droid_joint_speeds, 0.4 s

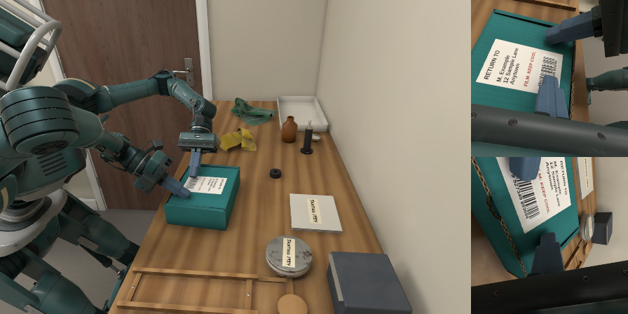R joints 123 9 -120 127 -124 82 40, 442 -37 76, 80 -8 -60, 59 -6 80, 0. L joints 93 48 -95 103 -49 52 -57, 446 55 78, -7 -77 -64, -99 11 -2, 0. Torso joints 302. Base. Camera 635 -630 539, -8 86 -50, 100 8 -2

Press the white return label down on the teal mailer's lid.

[0.11, 0.08, 0.09, 0.02, 0.13, 0.00, -0.11, 1.00, 0.06, 0.03, 0.04, 0.02, 0.03, 0.06, 0.04, 0.97, 0.000, 0.000, 0.000, 0.000]
